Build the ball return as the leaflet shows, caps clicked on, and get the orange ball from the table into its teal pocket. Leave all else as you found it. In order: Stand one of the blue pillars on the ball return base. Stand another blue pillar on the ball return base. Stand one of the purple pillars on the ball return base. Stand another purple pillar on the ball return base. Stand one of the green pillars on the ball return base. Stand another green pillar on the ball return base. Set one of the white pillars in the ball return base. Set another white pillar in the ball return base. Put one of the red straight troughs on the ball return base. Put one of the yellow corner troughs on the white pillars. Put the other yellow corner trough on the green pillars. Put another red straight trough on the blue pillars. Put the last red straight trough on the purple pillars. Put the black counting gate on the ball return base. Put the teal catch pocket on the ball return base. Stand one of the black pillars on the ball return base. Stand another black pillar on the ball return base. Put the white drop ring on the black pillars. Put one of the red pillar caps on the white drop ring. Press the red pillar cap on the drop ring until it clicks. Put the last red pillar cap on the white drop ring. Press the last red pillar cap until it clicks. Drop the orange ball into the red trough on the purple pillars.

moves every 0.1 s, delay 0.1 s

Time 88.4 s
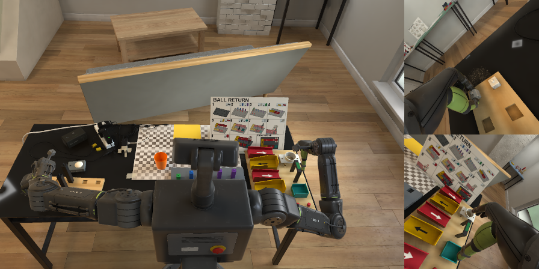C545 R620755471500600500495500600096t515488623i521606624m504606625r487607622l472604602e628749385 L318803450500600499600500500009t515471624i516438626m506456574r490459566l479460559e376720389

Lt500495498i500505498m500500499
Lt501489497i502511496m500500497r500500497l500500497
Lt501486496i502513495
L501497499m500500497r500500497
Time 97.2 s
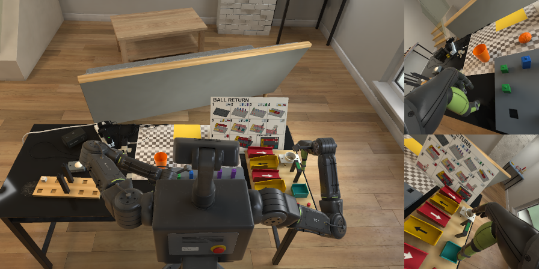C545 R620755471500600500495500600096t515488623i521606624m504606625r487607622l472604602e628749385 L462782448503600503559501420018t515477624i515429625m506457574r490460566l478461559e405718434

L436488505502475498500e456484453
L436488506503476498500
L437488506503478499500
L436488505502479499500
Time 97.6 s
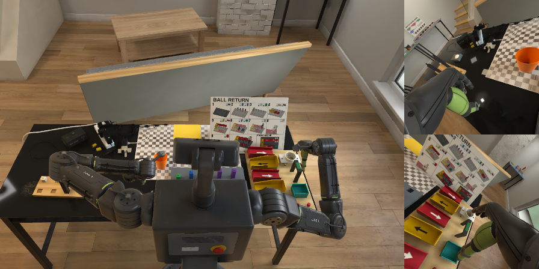C545 R620755471500600500495500600096t515488623i521606624m504606625r487607622l472604602e628749385 L435778451504600508584501446019t515477624i515429625m506457574r490460566l478461559e385712414

L437488505502481499500
L437487506502484499500
L437487506502486500500
L436487506502487500500
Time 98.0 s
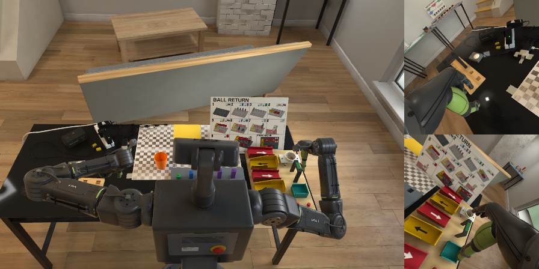C545 R620755471500600500495500600096t515488623i521606624m504606625r487607622l472604602e628749385 L407772454504599512595500470019t515477624i515429625m506457574r490460566l478461559e375709393

L436488506502489500500
L436488506502491500500
L436487506501493500500
L437487506501495501500
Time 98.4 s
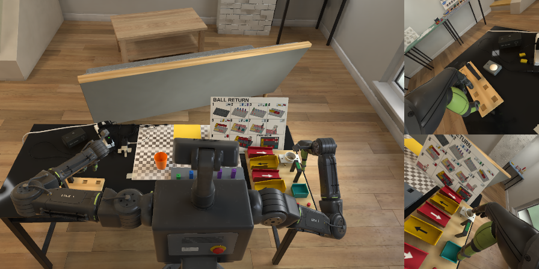C545 R620755471500600500495500600096t515488623i521606624m504606625r487607622l472604602e628749385 L380767457503599514599499485019t515477624i515429625m506457574r490460566l478461559e373707378

L437488506501495501500
L436488506501495501500
L436487507501496501500
L438488507501496501500
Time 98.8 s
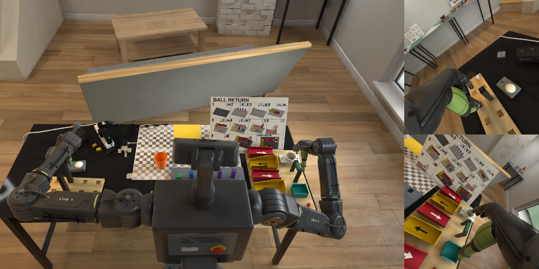C545 R620755471500600500495500600096t515488623i521606624m504606625r487607622l472604602e628749385 L352762460502599515600499492019t515477624i515429625m506457574r490460566l478461559e373707374

L439489507501496501500
Re500500500 L446496506501496501500e501496518
L455505505501497501500
L467512504501498501500
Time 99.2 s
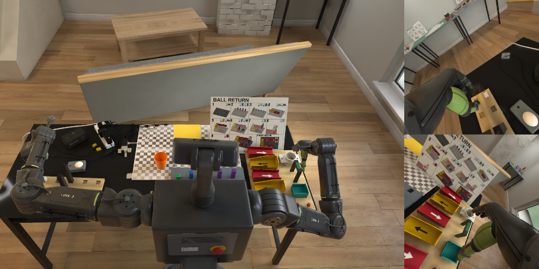C545 R620755471500600500495500600096t515488623i521606624m504606625r487607622l472604602e628749385 L327760463501599516600499498019t515477624i515429625m506457574r490460566l478461559e373706380

L480521502500498501500
L489525502
L495527502
L498528500
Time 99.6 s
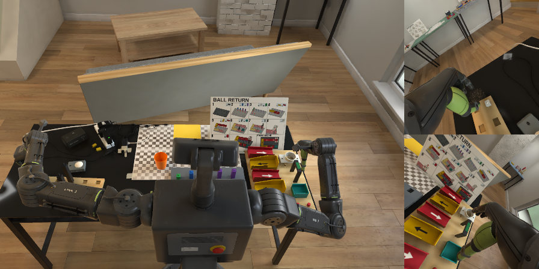C545 R620755471500600500495500600096t515488623i521606624m504606625r487607622l472604602e628749385 L319769465501599516600499500019t515477624i515429625m506457574r490460566l478461559e374707386

L500528500
L501528499
L501528500
L501528500
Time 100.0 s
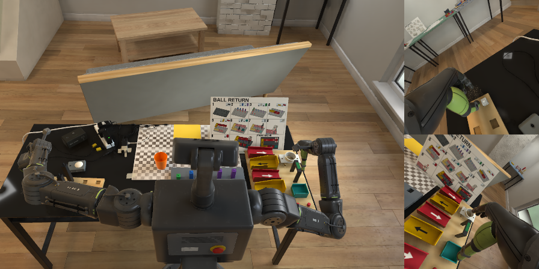C545 R620755471500600500495500600096t515488623i521606624m504606625r487607622l472604602e628749385 L318782465500599516600500500019t515477624i515429625m506457574r490460566l478461559e375710390

L501527499
L501525499
L501521499
L501512499
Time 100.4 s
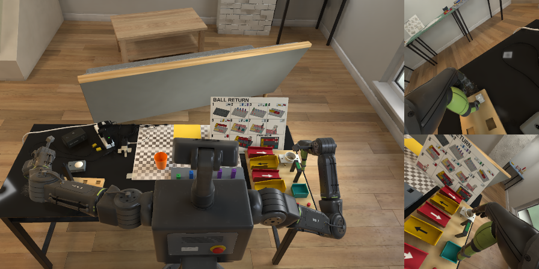C545 R620755471500600500495500600096t515488623i521606624m504606625r487607622l472604602e628749385 L319794465500599516600500500019t515477624i515429625m506457574r490460566l478461559e376714394

hold
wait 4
L501498500
hold
hold
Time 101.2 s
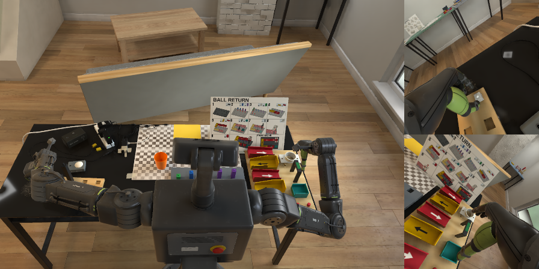C545 R620755471500600500495500600096t515488623i521606624m504606625r487607622l472604602e628749385 L319796465500599516600500500019t515477624i515429625m506457574r490460566l478461559e377716395

hold
L500507500
L499514500
L499516500e504507511
L500513500t500495500i500505500e504504509
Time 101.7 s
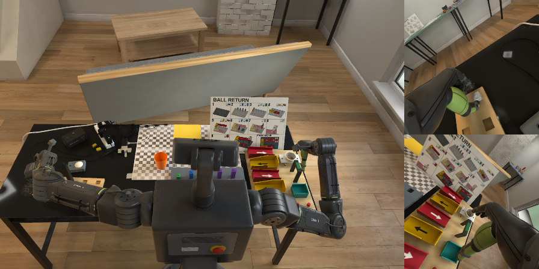C545 R620755471500600500495500600096t515488623i521606624m504606625r487607622l472604602e628749385 L319798465500599516600500500019t515477624i515429625m506457574r490460566l478461559e378717397

L501506500
L501501499i500505500
L500499499t500497500i500505500
Lt500497500i500505500
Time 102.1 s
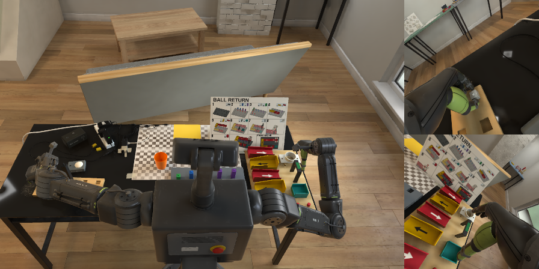C545 R620755471500600500495500600096t515488623i521606624m504606625r487607622l472604602e628749385 L318803465500599516600500500012t515473624i515434626m506457574r490460566l478461559e379718399

Lt500497500i500506500
Lt500497500i501506500
Lt500499500i500503499
Lt501493498i501508497m500500498r500500499l501500499
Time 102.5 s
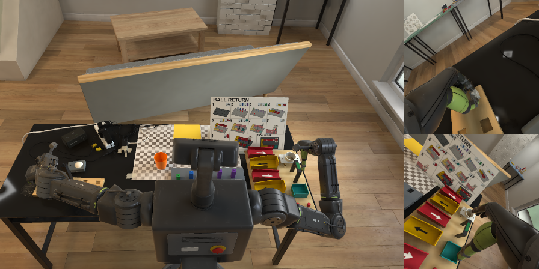C545 R620755471500600500495500600096t515488623i521606624m504606625r487607622l472604602e628749385 L318803465500599516600500500008t515471624i515438626m506457574r490460566l478461559e379719400

Lt501487496i502512495m500500497r500500497l501500497
L500497499t501485496i502513496
L501491499i502513496m500500497r500500497
L501482499t502486496m500500497r500500497l501500498
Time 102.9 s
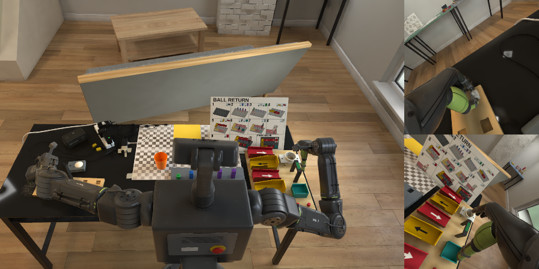C545 R620755471500600500495500600096t515488623i521606624m504606625r487607622l472604602e628749385 L318803465500599516600500500006t515470624i516440625m506457572r490460563l479461557e379718399

L500470500m500500497l501500498
L500459500m500500497r500500497l500500498
L501447500m500500497l500500498
L501438499m500500497r500499497l500500498
